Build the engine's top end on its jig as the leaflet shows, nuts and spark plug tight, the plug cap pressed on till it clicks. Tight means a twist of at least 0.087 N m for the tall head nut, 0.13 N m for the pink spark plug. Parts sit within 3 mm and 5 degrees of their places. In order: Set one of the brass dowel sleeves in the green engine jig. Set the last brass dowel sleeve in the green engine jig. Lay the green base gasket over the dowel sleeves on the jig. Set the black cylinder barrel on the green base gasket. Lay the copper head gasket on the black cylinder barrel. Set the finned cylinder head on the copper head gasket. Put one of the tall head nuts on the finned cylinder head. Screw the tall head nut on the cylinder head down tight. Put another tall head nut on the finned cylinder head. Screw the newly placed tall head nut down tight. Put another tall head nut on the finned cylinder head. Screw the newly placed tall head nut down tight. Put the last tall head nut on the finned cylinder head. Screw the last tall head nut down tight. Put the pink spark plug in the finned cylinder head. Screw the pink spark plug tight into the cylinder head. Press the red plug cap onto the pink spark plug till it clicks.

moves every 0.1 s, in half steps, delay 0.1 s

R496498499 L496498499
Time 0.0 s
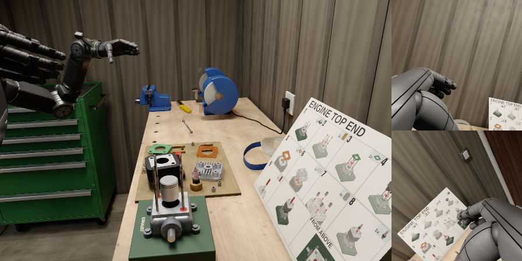C521 R439508361562532571569520431080t513490603i518589604m503590605r489590602l476588586e355543310 L433523502556538426418541459081t513510603i518411604m503411605r489410602l476412586e347577542

R496494499 L496494499
R496480499e500482500 L498480500e500482500
R498462502e500464500 L498462502e500464500
R498444502e502446500 L498444502e502446500
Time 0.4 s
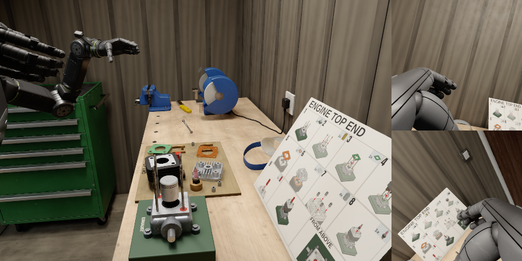C521 R439506361562532571569520431080t513490603i518589604m503590605r489590602l476588586e356540310 L433521502556538426418541459081t513510603i518411604m503411605r489410602l476412586e347574542

R496434501e506438499 L496434501e506438501
R496434499e506440499 L496434499e506440501
R498440500e504442499 L496440499e502442500
R498444500e500446500 L498444500e500444500
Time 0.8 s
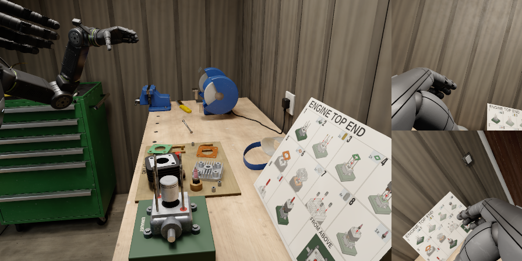C521 R439495361562533571569520431080t513490603i518589604m503590605r489590602l476588586e357530309 L433510502556538426418540459081t513510603i518411604m503411605r489410602l476412586e348564542

R496446499e496448501 L498448500e496448499
R496456501e489454502 L496458499e492454498
L496474499
hold
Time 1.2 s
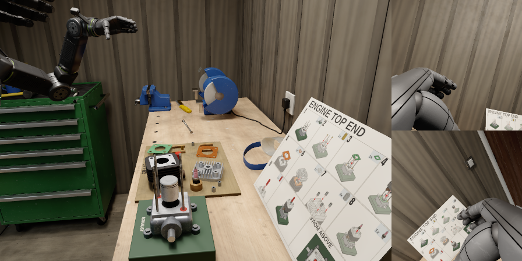C521 R439488361562532571569520431080t513490603i518589604m503590605r489590602l476588586e356522310 L433503502556538426418541459081t513510603i518411604m503411605r489410602l476412586e347556542

R496496499
hold
hold
hold
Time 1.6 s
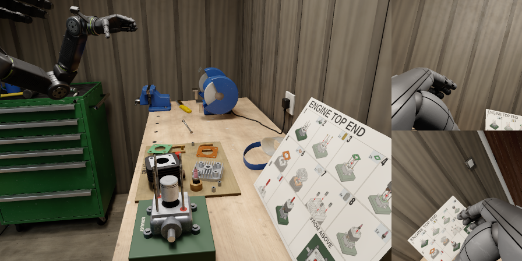C521 R439488361562533571569520431080t513490603i518589604m503590605r489590602l476588586e355522310 L433503502556538426418540459081t513510603i518411604m503411605r489410602l476412586e347556542

L496498501
B501499497
B504495488
B509489475
B514482460
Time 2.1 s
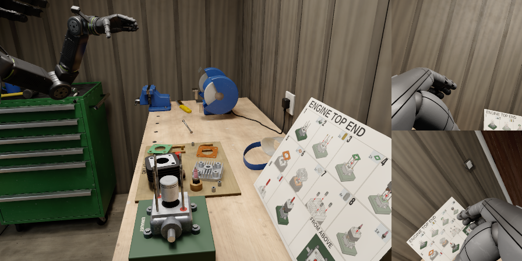C521 R438487357564532569567520428080t513490603i518589604m503590605r489590602l476588586e354522308 L436502498553538424417541462081t513510603i518411604m503411605r489410602l476412586e353556540

B518477448
B521472437
B523468430
B525465423
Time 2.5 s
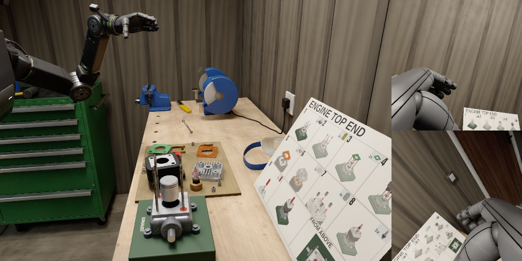C521 R438488333575533557554520418080t513490603i518589604m503590605r489590602l476588586e346522299 L460503472540538416412540477081t513510603i518411604m503411605r489410602l476412586e384556528

B526464420
B526464419
B525465422
B524467426
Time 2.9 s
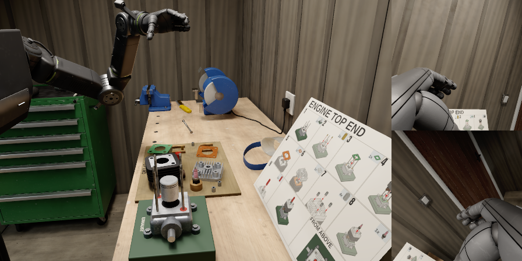C521 R430488301586533539534520408080t513490603i518589604m503590605r489590602l476588586e332522289 L483503432520538410409540497081t513510603i518411604m503411605r489410602l476412586e421556504

B522470433
B519474442
B515480454
B511486467
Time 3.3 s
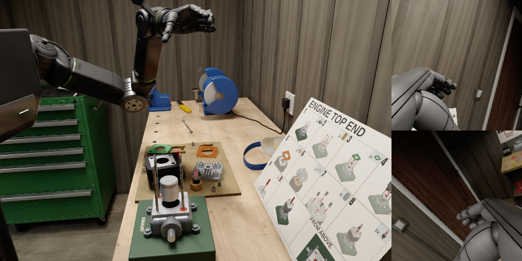C521 R420488278591532524518521404080t513490603i518589604m503590605r489590602l476588586e321522284 L494503399504538408409540513081t513510603i518411604m503411605r489410602l476412586e445556481

B506492481
hold
hold
hold
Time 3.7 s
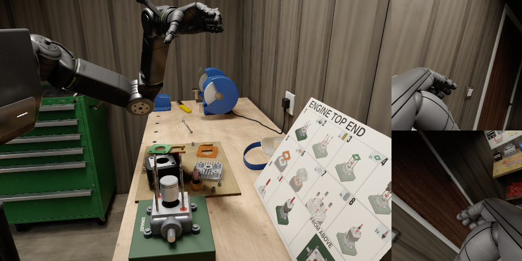C521 R417488275592532521515520403080t513490603i518589604m503590605r489590602l476588586e319522283 L495503393501538408410541516081t513510603i518411604m503411605r489410602l476412586e449556476

hold
hold
hold
hold
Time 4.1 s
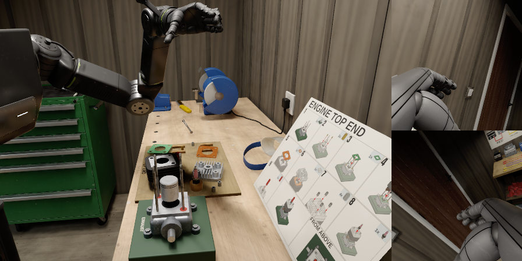C521 R417488275592533521515520403080t513490603i518589604m503590605r489590602l476588586e319522283 L495503393501538408410540515081t513510603i518411604m503411605r489410602l476412586e449556476

hold
hold
L497502505502500500500
L498508510506500499500
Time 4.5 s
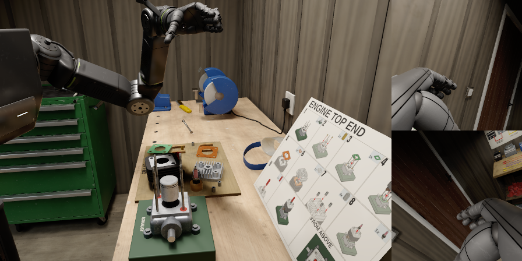C521 R417488275592533521515520403080t513490603i518589604m503590605r489590602l476588586e319522283 L495503393501538408410540516081t513510603i518411604m503411605r489410602l476412586e449556476

L498520522515498499500e487486534
L495532536523496496500e476476558
L493546554531496498500e466462579
L488556569539494498500e453450593
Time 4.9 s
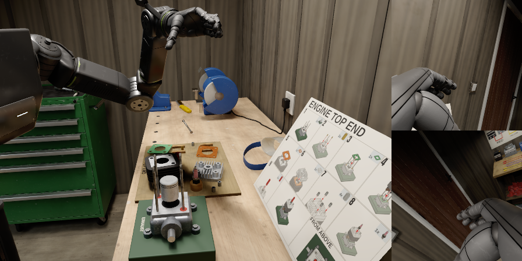C521 R417488275592533521515520403080t513490603i518589604m503590605r489590602l476588586e319522283 L495508398503548412410540518081t513510603i518411604m503411605r489410602l476412586e446553484

L485566585549494502500e440434604
L480572598556494503500e425418611
L472576611560494506500e411400609
L463574623563492511500e398388602
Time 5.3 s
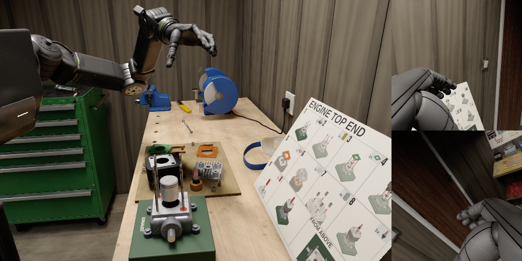C521 R417488275592533521515520403080t513490603i518589604m503590605r489590602l476588586e319522283 L492520413506571430409532526081t513510603i518411604m503410605r489410602l476412586e434541501

L451572633564492515500e387372587
L441564639565490519500
L433556640563490523500e375360552
L426544636560488526500
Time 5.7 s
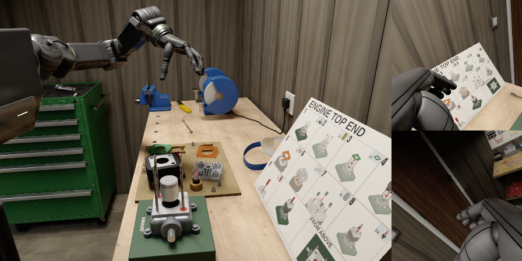C521 R417488276592532521515520403080t513490603i518589604m503590605r489590602l476588586e319522283 L483533436501592460405513529081t513510603i518411604m503410605r489410602l476412586e414519515

L421532629554486527500
L417520618550486526500e381372492
L418510604544486527500e394382479
L423504589536486524500e407394467
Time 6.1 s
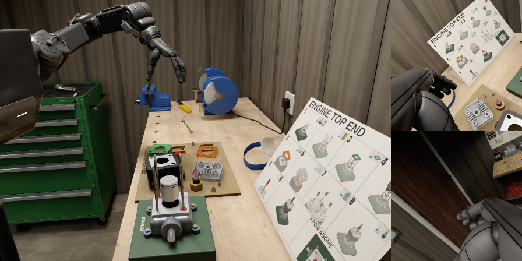C521 R417487276592532521515520403080t513490603i518589604m503590605r489590602l476588586e319522283 L470537458489599488403492521081t513510603i518411604m503410605r489410602l476412586e393497515

L432500572528488522500e424412464
L444496556523490519500e440430465
L457496540518492514500e457450471
L473496525512494511500e476466479
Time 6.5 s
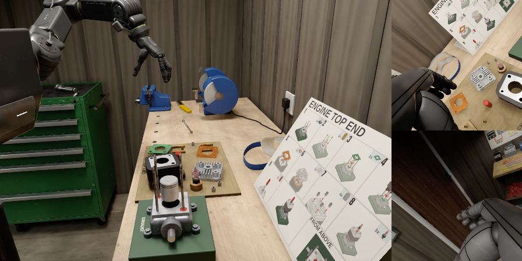C521 R416488275592532521515520403080t513490603i518589604m503590605r489590602l476588586e319522283 L459537468478598501403478513081t513510603i518411604m503410605r489410602l476412586e382484509

hold
hold
hold
hold
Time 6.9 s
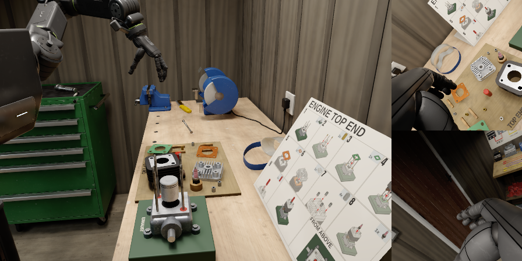C521 R417488276592532521515520403080t513490603i518589604m503590605r489590602l476588586e319522283 L457537470476597503404476511081t513510603i518411604m503410605r489410602l476412586e380482508

R502500500500498500500
R513502507495492505500
R535504517487478512500e521482478
R565510533478458520500e540466463
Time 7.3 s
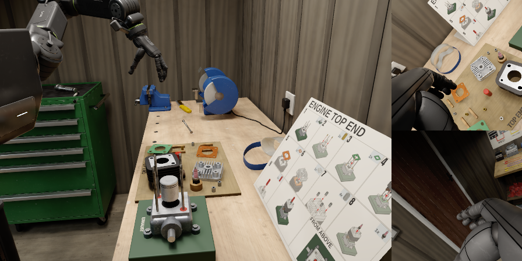C521 R418488277590535524519518403080t513490603i518589604m503590605r489590602l476588586e320521282 L457537470476597503404476511081t513510603i518411604m503410605r489410602l476412586e380482508

R593520553468436528500e562456447
R616534572459416531500e586452436
R631548590453400529500e612452429
R640564606453384523500e641462426
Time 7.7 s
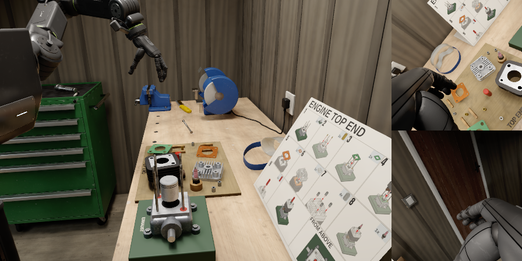C521 R435493288567557548556505417080t513490603i518589604m503590605r489590602l476588586e333513272 L457537470476597503404476511081t513510603i518411604m503410605r489410602l476412586e380482508

R640582618458376514500e659486430
R634596627467372500500e671512442
R621606630478376487500
R607610629491386476500
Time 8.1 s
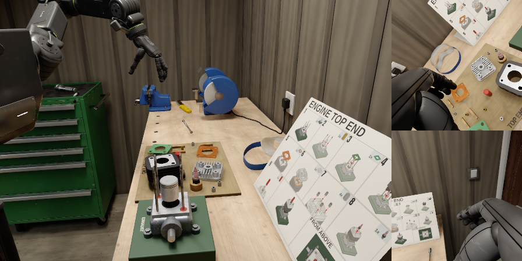C521 R456508309521572566597496474080t513490603i518589604m503590605r489590602l476588586e361513262 L458537470476597503404476511081t513510603i518411604m503410605r489410602l476412586e380482508

R589612624502402468500e649580491 Le500500500
R575606613511420464500e629596508
R558598599517438465500e603600517
R545582582519456467500
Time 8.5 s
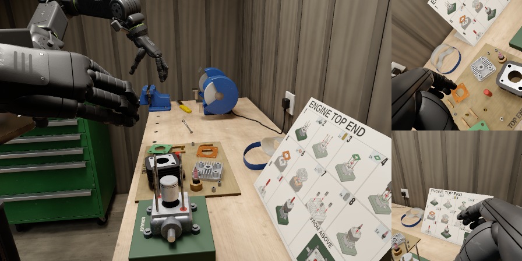C521 R469526328497568573594478524080t513490603i518589604m503590605r489590602l476588586e384527261 L458537470476597503404475511081t513510603i518411604m503410605r489410602l476412586e380481508

R530566563515470475500
R518544542512484482500
R507522524506492489500
hold
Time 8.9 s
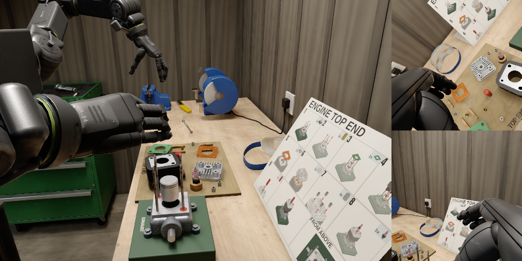C521 R473535337495563578587464535080t513490603i518589604m503590605r489590602l476588586e391537264 L458537470476597503404475511081t513510603i518411604m503410605r489410602l476412586e380482508

hold
R498500500
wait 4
R496498501
R494498501
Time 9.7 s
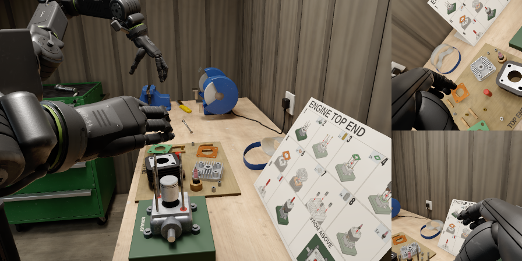C521 R473535337495563578586464535080t513490603i518589604m503590605r489590602l476588586e391537265 L458537470476597503404475511081t513510603i518411604m503410605r489410602l476412586e380482508

hold
R496498499
hold
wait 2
Li499500500m500511500r500504501
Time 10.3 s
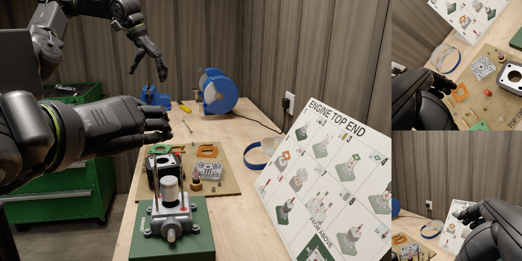C521 R473535337495563578586464535080t513490603i518589604m503590605r489590602l476588586e391537264 L458537470476597503404475511081t513510603i518411604m503410605r489410602l476412586e380482508

Li497500500m500533492r500524499l501513505
Li496500500m501547473r501550481l504539502
Li496500500m502538461r502549459l506552481
Lm502518468r502527457l504538461
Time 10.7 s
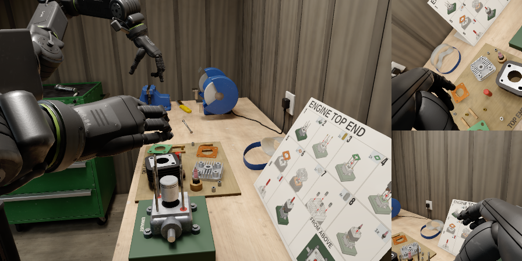C521 R473535337495563578586464535080t513490603i518589604m503590605r489590602l476588586e391537264 L458537470476597503404475511063t513510603i514411604m504459579r490460582l480453586e380482508

Ll502514465
Lm500501495
Lm500500498l501500497
R501508504t500504501i500496501m500496500r500496500l500497502 L501516504496502497500t500496501i500505501r500500499l501500498
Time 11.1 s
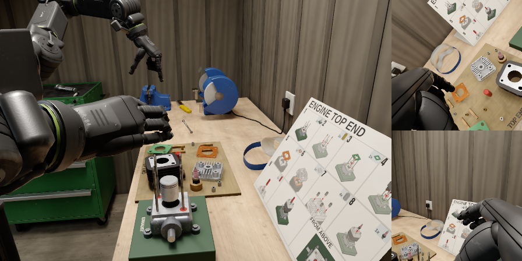C521 R473535337495563578586464535080t513490603i518589604m503590605r489590602l476588586e391537264 L458537470476597503404475511060t513511603i513412604m505463563r491466556l482467552e380482508

R507532514t500510501i500490501m500490500r500490500l500493504 L510556510489508496500t500490501i500510501
R513556525t500511501i500487501m500488500r500488500l500491504 L521596518481512492500t500488501i500512500
R518572532t500512500i500488500m500488500r500488500l501490504 L530622524475516491500t500487500i500508499
R520578535t500511500i500489500m500488500r500488500l501491502 L531632529474516489500t500488500i500508499
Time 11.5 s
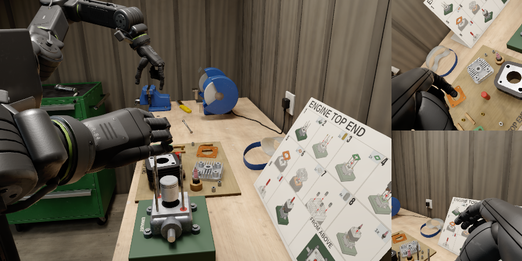C521 R475542340495563578586464535061t513502605i518575606m503577605r490577602l477578590e393541266 L461550472478598496404480518040t513498605i513426605m505463562r491467556l482467550e382487511

R520578535t500511500i500489500m500488500r500488500l500489501 L531634529474518489500t500488500i500512500
R516578532t500512500i500489500m500488500r500488500l500487500 L529634528474518489500t500488500i500513500
R515580527t500511500i500488500m500488500r500488500l500488500 L529634526473518491500t500490500i500512500
R511582525t500510500i500487500m500488500r500488500l500487500e512536521 L531634527473516491500t500492500i500505500
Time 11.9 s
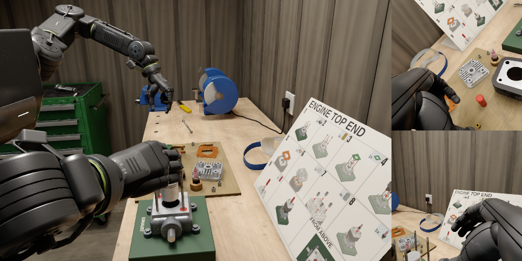C521 R478555346495562578586464535032t513516605i518561606m503561605r490561602l477562591e396548270 L466572476482597482406489531019t513483605i513440605m505463562r491467556l482467550e388498515

R507584516t500510500i500493500r500495500l500495500 L533634527473516493500t500498500i500504500
R502580509t500506500i500495500m500494500r500494500l500495500 L531626527477514493500t500497500
R500568502t500504500l500497500 L524604521481512494500t500493498i501508498r500500499
R498548500t500502499i500497499m500499499 L517574516487508495500t500499500i500501500r501500500
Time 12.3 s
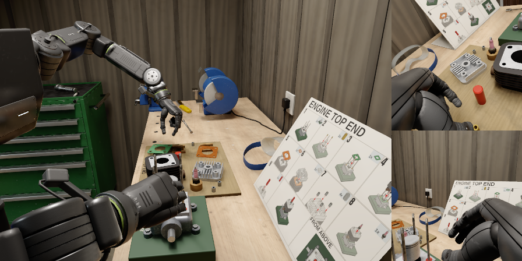C521 R480569348495562578586464535015t513525605i518552606m503552606r490553602l477554592e396554273 L472593480483593469409497540011t513478604i513445605m505463562r491467555l482467550e397512518

R496526497t501510497i500494498m500497499 Lt500495499i500505499
Rt500502500i500499500m500499500 L502516502498502498500t501487496i502512496m500500497r500500498l500500498
Ri500502501 Lt500501501i500497501m499500500r499500500l499500500
Lm500500501l500500501
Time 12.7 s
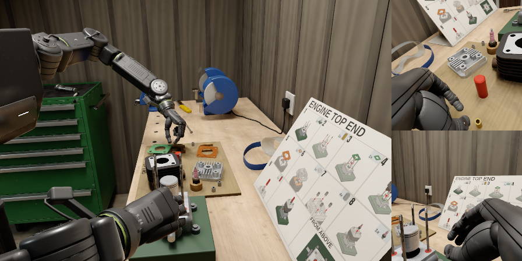C521 R480572348495563578586464535009t513529604i518550605m503551605r490552602l477553592e395556273 L473598481484593466409500542000t513470602i514453603m505463561r492467554l482467549e400515517

R498498500i500501500 Lt499508502l500500501
Li499497500
hold
hold
L496496499
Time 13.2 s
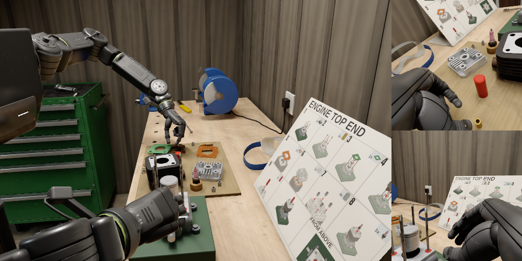C521 R480572348495563578586464535011t513527605i518551605m503551605r490552602l477553592e395555273 L473598481484593466409500542011t512477604i513444605m505463562r491467555l482467550e400515517

hold
hold
hold
L493522493
L491546486
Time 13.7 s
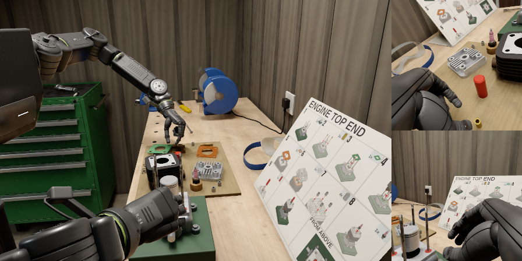C521 R480572348495563578586464535011t513527605i518551605m503551605r490552602l477553592e395555273 L473598481484593466409500542011t512477604i513444605m505463562r491467555l482467550e400515517

L489558482
L491554484
L493542486
L494528491
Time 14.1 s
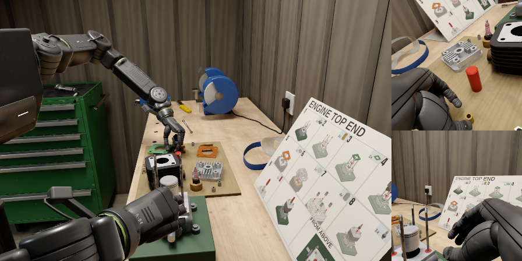C521 R480572348495563578586464535011t513527605i518551605m503551605r490552602l477553592e395555273 L472607478484593466409500542011t512477604i513444605m505463562r491467555l482467550e404519517

L495516493
L496506497
hold
hold
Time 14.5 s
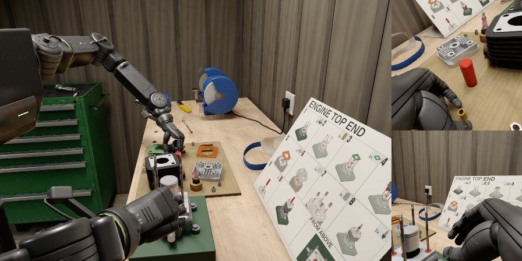C521 R480572348495563578586464535011t513527605i518551605m503551605r490552602l477553592e395555273 L471610477484593466409500542011t512477604i513444605m505463562r491467555l482467550e405520517

hold
Lt500495500i500504500
hold
Lt500495500i500504500
Lt500495500i500504500
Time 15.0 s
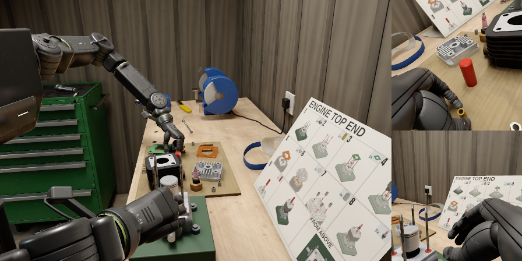C521 R480572348495563578586464535011t513527605i518551605m503551605r490552602l477553592e395555273 L471610477484593466409500542005t513473604i513448605m505463562r491467555l482467550e405520517

Lt500496500i500504500
Lt500496500i501505500
Lt500499500i500501500
Lt501495498i501505498m500500499r500500499l501500499
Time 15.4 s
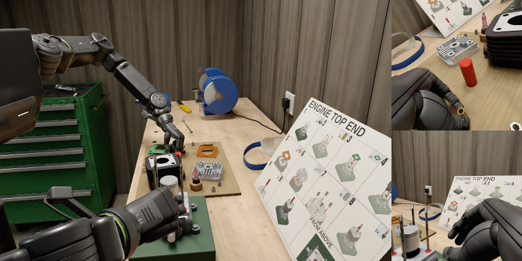C521 R480572348495563578586464535011t513527605i518551605m503551605r490552602l477553592e395555273 L471610477484593466409500542001t512470605i513450606m505463562r491467555l482467550e405520517

Lt501492497i501507497m500500497r500500497l501500498
hold
Lt501492498i501507498m500500497l501500498
Lm500500497r500500498l501500498
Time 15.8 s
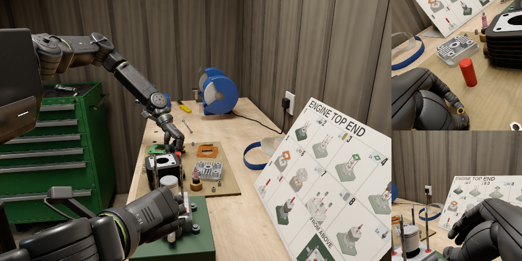C521 R480572348495563578586464535011t513527605i518551605m503551605r490552602l477553592e395555273 L471610477484593466409500542000t513469604i513451605m506463559r491467553l482467548e405520517

L498486500r500500498
L498464500m500500497r500500498l500500498
L498442500
L497430495
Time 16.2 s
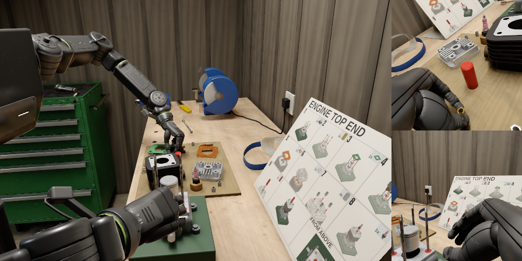C521 R480572348495563578586464535011t513527605i518551605m503551605r490552602l477553592e395555273 L471605477484593466409500542000t513469604i513451605m506463556r492467550l482467546e403518517

L497424483m500500498r500499499l500499499
L497422463498498500500
L498426436498496500500
L498434410498494500500
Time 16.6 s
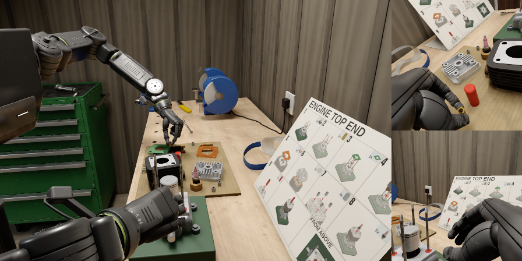C521 R480572348495563578586464535011t513527605i518551605m503551605r490552602l477553592e395555273 L471593473485593466409500541000t513469604i513451605m506463554r492466550l482466545e398513517

L498442389500492500500r500499499l500499499
L498446379500490500500
L498446377498490500500
L498446377498490500500
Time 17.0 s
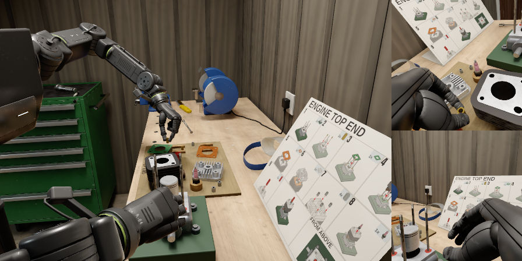C521 R480572348495563578586464535011t513527605i518551605m503551605r490552602l477553592e395555273 L471584454486593466407499537000t513469604i513451605m506463554r492465549l482465544e401511517

L498448377498490500500
L498448379498488500500
L500448380498488500500
L500448380498488500500
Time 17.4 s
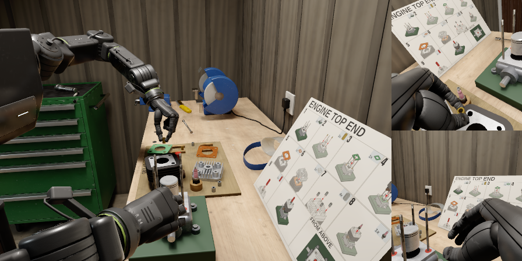C521 R480572348495563578586464535011t513527605i518551605m503551605r490552602l477553592e395555273 L472575434488593465405499532000t513469604i513451605m506463554r492465549l482465544e410519516

L498448377498490498500
L498448377498488498500e617578438
L498448379498488498500e624570421
L498448379500488500500e631558404
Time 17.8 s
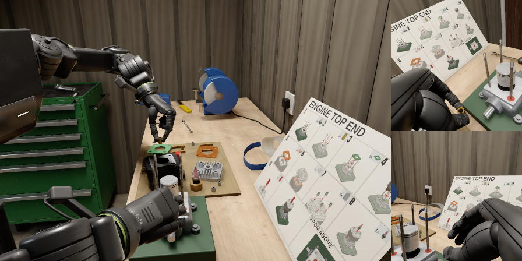C521 R480572348495563578586464535011t513527605i518551605m503551605r490552602l477553592e395556273 L472567414491593463403500525000t513469604i513451605m506463554r492465549l482465544e428532507

L496448379500490500500e632530390
L496450377500490500500e630496381
L494468397500490500500e604470398
L495498432e562472433
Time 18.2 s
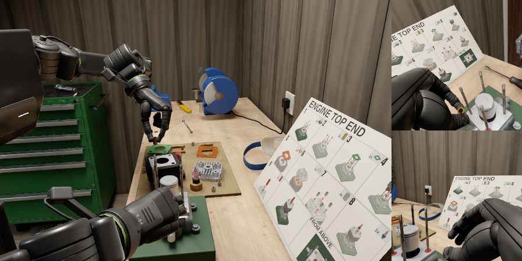C521 R480572348495563578587464535011t513527605i518551605m503551605r490552602l477553592e395556273 L472559394493593463402500519000t513469604i513451605m506463554r492465549l482465544e449534489

L496518467e527484469
L498520491e507492493
Le500500498
hold
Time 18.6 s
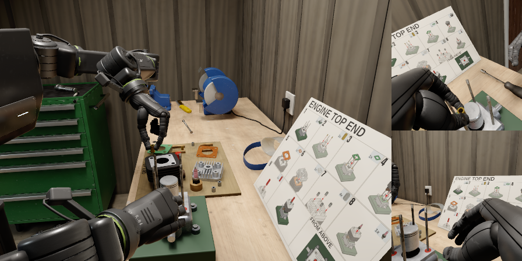C521 R480572348495563578586464535011t513527605i518551605m503551605r490552602l477553592e395556273 L472562389493593463402500518000t513469604i513451605m506463554r492465549l482465544e453532485

hold
hold
hold
hold
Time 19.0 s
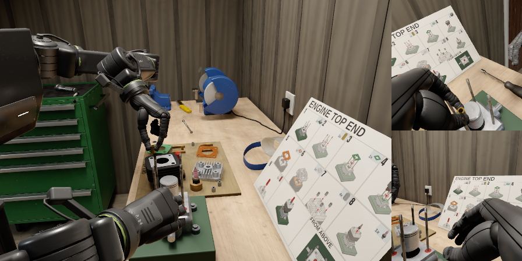C521 R480572347495563578586464535011t513527605i518551605m503551605r490552602l477553592e395555273 L472562389493593463402500518000t513469604i513451605m506463554r492465549l482465544e453533485

L497498504
hold
hold
L498500502
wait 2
L497500504
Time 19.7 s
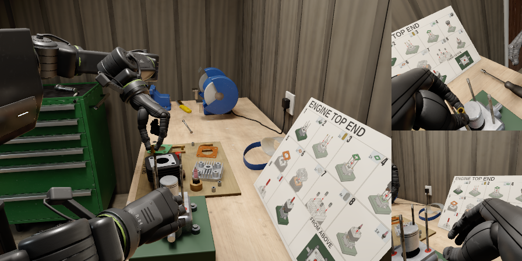C521 R480572348495563578586464535011t513527605i518551605m503551605r490552602l477553592e395555273 L472562390493593463402500518000t513469604i513451605m506463554r492465549l482465544e452533486

L499504504498500498500e497494504
L501508506e496490509
L501510506496500497500e494490511
L501510506e495492507
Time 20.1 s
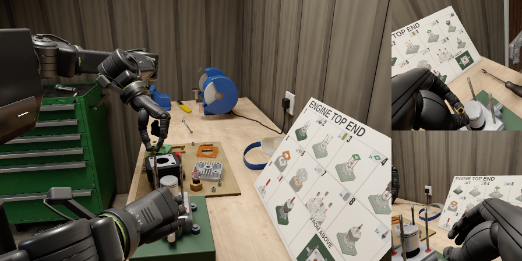C521 R480572348495563578586464535011t513527605i518551605m503551605r490552602l477553592e395556273 L472563390494592462402501518000t513469604i513451605m506463554r492465549l482465544e452531487

L499510504e496494507
L498512502e498502502
L498512500
L498512500
